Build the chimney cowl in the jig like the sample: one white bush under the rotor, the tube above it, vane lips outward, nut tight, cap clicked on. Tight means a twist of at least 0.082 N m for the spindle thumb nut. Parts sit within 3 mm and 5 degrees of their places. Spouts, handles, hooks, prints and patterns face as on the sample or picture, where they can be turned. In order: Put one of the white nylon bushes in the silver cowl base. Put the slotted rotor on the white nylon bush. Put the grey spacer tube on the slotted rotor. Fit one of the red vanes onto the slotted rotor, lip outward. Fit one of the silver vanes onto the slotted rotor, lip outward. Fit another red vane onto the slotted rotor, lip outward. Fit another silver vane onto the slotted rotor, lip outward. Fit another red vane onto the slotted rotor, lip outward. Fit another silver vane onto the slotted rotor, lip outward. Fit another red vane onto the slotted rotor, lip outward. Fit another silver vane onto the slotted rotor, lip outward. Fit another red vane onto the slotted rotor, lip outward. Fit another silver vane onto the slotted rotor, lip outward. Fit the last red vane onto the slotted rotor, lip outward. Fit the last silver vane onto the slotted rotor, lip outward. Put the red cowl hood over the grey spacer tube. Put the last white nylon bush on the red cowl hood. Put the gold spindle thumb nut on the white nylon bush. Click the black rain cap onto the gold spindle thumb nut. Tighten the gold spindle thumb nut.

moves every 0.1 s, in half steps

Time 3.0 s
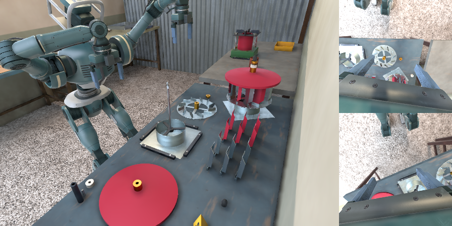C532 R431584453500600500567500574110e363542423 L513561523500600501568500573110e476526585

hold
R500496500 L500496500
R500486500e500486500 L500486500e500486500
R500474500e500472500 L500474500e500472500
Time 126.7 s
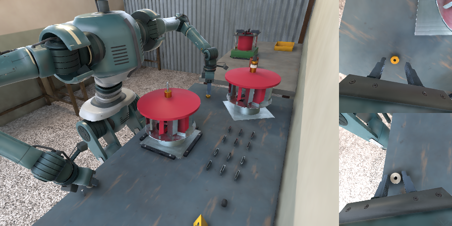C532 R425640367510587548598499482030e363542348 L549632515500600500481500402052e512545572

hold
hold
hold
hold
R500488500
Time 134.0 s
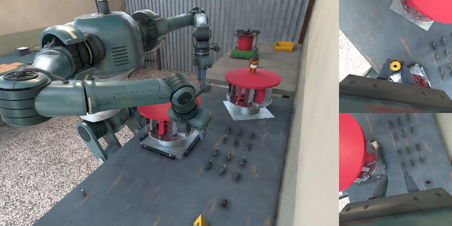C532 R517603376524590536581502441042e433541331 L531597474500600500529500404026e536535549

R555570403496524499500 L449424411500486500500e549446397
R555572403496524499500 L445430410497486501500e537444394
R552570404497524497500 L441432408497486501500
R545568417499520497500 L437436409499486502500
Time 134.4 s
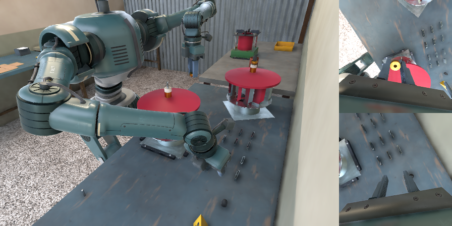C532 R529618354531590530569500428042e439548333 L518581454501600500538500408026e545523525

R538566435499514497500 L431444408499484502500
R525552463499508497500 L424456408500484500500
R512536485 L419468410500482500500
R505518498 L421486422497484501500e471462392
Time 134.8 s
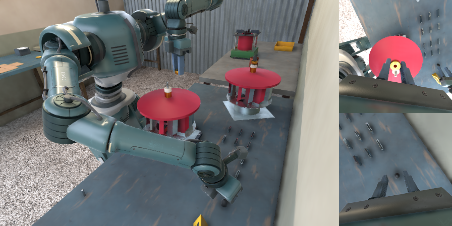C532 R534630344534590527564500423042e445555336 L502571434501600501550500413026e543512497

L428500437497486501500
L448508458497488501500
L469508475
L487506489500498500500
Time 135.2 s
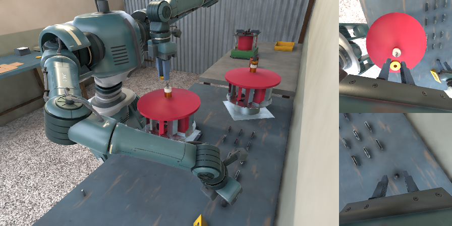C532 R534631344534590527564499423042e445556336 L490572425500600500557500418026e538508482

hold
hold
hold
hold
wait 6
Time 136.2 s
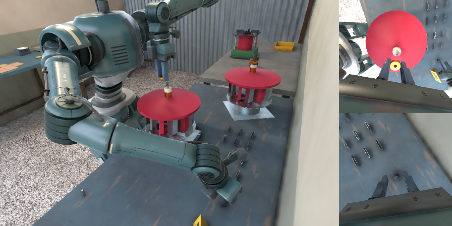C532 R534631344534590527564499423042e445556336 L489572424500600500557500418026e538508481

R500510500 L508500507
R500520500 L516502513
R500530500 L519506516
R500534500500502500500 L516510513
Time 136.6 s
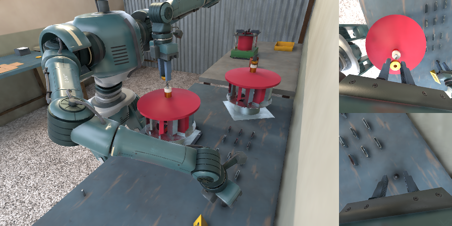C532 R534635344534590527564499423042e446558337 L492573426500600500557500418026e539509484

R500528500 L508512507500498500500
R500522500500500500460 L503512503
R501512498500500500460 L503510503500500500500
R500504500500500500463 L506506502
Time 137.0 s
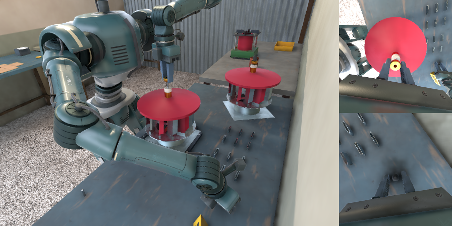C532 R534640344534590527563499423028e447561338 L493575427500600500557500418026e540510486

L502508501
L500512500
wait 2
L500506500
L499500497
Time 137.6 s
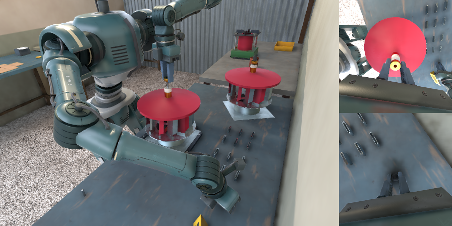C532 R534640344534590527563499423016e447561338 L493575428500600499557499418026e540510486

hold
L499502497
hold
L501504498
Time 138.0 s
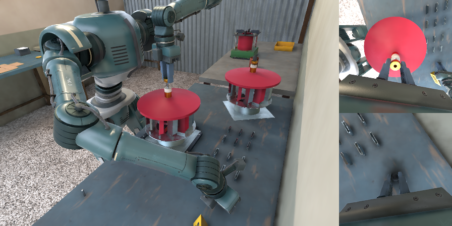C532 R534640344534590527563499423016e447561338 L493576427500600500557500418026e540510485

L500506500
L500506500
hold
hold
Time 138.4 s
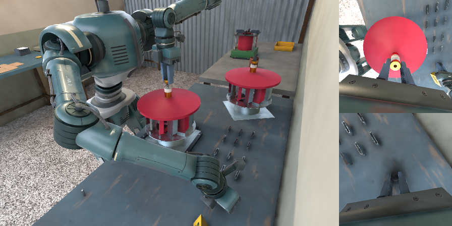C532 R534640344534590527563499423016e447561338 L493577427500600500557500418026e540510485

hold
L500506500500500500507
L500514500
L499516502
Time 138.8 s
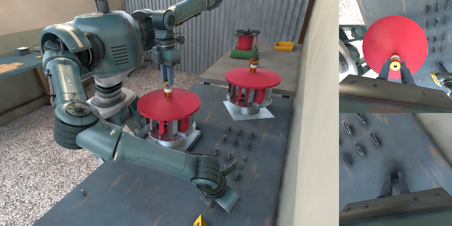C532 R534640344534590527563499423016e447561338 L493579427500600500557500418027e540511485

L500514500500504500500
L500508500500524500500
L500502500500548500500
L501500498500578500500
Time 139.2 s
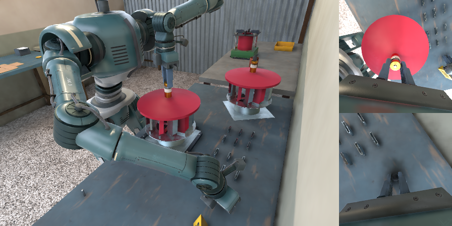C532 R534640344534590527563499423016e447561338 L493580427500600500533500406027e541513484

L501500498500600500500
L501500498500610500500
L499500497500612500500
L499500497500614500500
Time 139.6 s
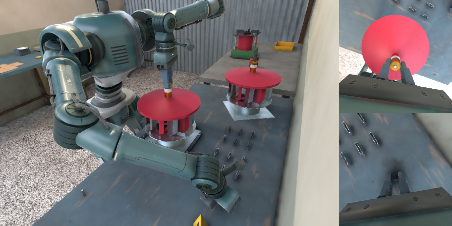C532 R534640344534590527563499423016e447561338 L493580426500600500453500412027e543519483

L498500499500614500500
L498500499500612500500
L498500499500614500500e502516494
L498500499500614500500
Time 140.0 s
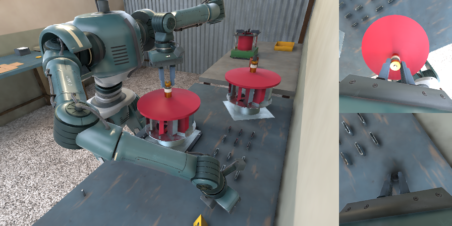C532 R534640344534590527563499423016e447561338 L493580426500600500403500477027e544524482

L497500501500612500500
L497500501500614500500
L497502501500612500500
L497502501500612500500
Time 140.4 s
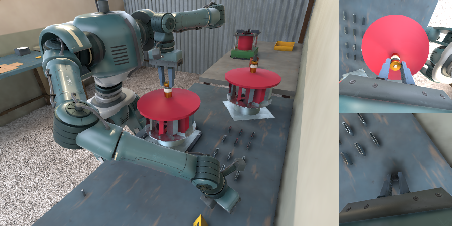C532 R534640344534590527563499423016e447561338 L493580426500600500419500558027e545529481

L499502502500614500500
L499502502500614500500
L499502502500614500500e501514498
L499502502498612499500
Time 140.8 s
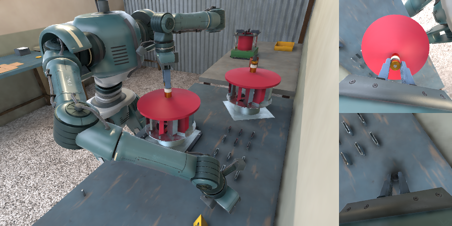C532 R534640344534590527563499423016e447561338 L492580427500600500491500600027e545533480

L499502502500612500500
L501502503500614500500
L501502503500614500500
L501502503500614500500
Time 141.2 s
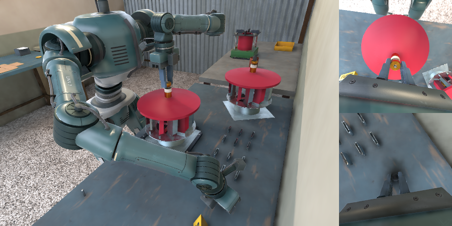C532 R534640344534590527563499423016e447561338 L493580427500600499569500572027e545536480

L501502503500608500500e501506503
L502502501500588500500
L500502500500564500500
L500502500500534500500
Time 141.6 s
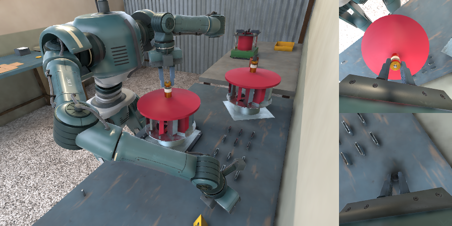C532 R534640344534590527563499423016e447561338 L493580427500600499598500521027e545538480

hold
L500502500500502500500
hold
hold
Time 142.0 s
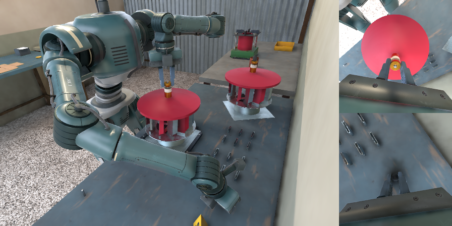C532 R534640344534590527563499423016e447561338 L493580427500600499598500519027e545538480

L500502500500498500513
hold
hold
L500500500
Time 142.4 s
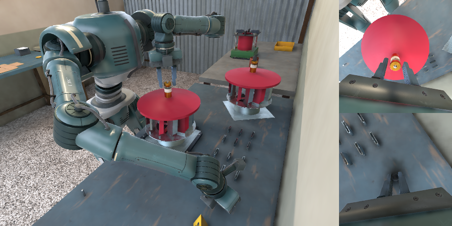C532 R534640344534590527563499423016e447561338 L493580427500600499598500519040e545538480

L500500500500496500500
L500500500500476500500
L498500499500452500500
L498500499500422500500
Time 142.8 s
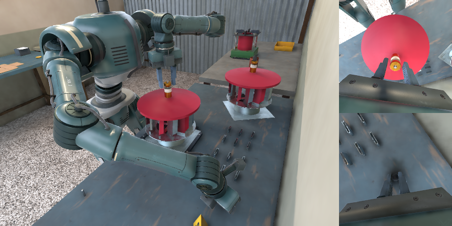C532 R534640344534590527563499423016e447561338 L493580427500600499590500544040e545538480

L498498499500398500500
L498498499500388500500
L498500499500386500500
L501500498500386500500
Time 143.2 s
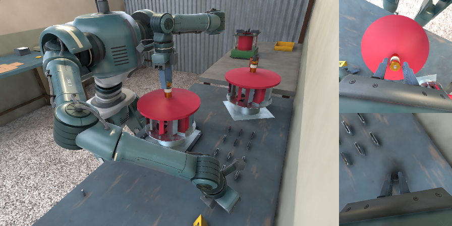C532 R534640344534590527563499423016e447561338 L492580427501600500528500596040e545535480

L501500498500386500500
L501500498497386501500
L501500498498388499500
L501500498500388500500
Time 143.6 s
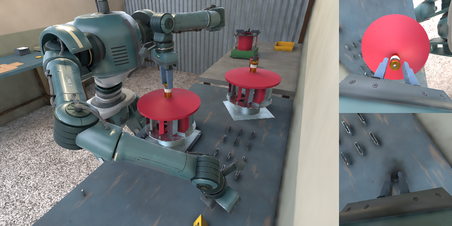C532 R534640344534590527563499423016e447561338 L492580427501600500446501584040e545531480

L499500497499388502500
L501500498500388500500
L503500499500386500500e498474506
L502500501500388500500
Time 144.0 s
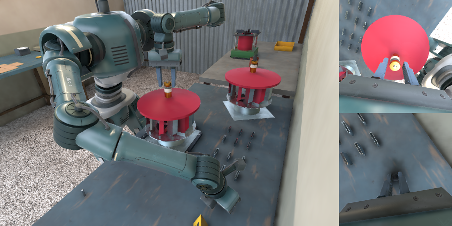C532 R534640344534590527563499423016e447561338 L493580426500600500401500514040e544527481

L502500501500388500500
L502500501500386500500
L502498501500386500500
L502500501500388500500
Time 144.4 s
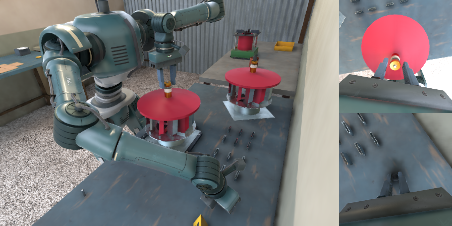C532 R534640344534590527563499423016e447561338 L493580426500600500424500435040e544523482

L502500501500388500500
L502500501500386500500
L499500502500388500500
L499500502500388500500
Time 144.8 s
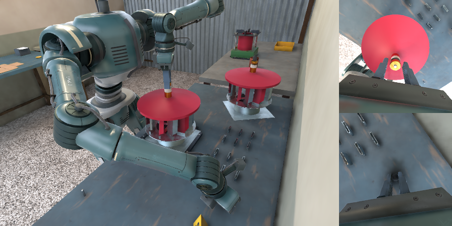C532 R534640344534590527563499423016e447561338 L493580427500600500500500400040e543518483

L499500502500392500500
L499500502500410500500
L499500502500436500460
L500500500500466500500
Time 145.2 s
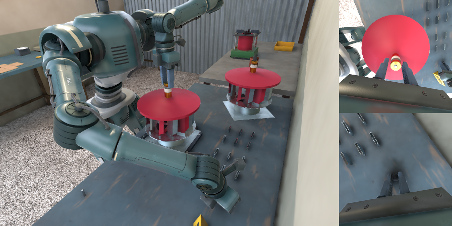C532 R534640344534590527563499423016e447561338 L493580427500600500556500417032e541514484

hold
hold
hold
hold
L500500500500524500507e501500503
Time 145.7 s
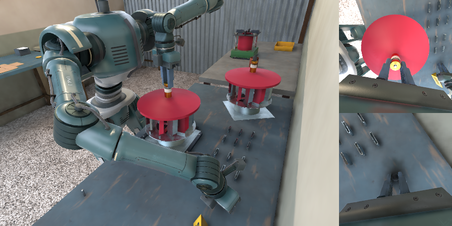C532 R534640344534590527563499423016e447561338 L493580427500600500557500418027e541513484

L500500500500550500500
L500500500500578500500
L501500498500600500500
L501500498500612500500
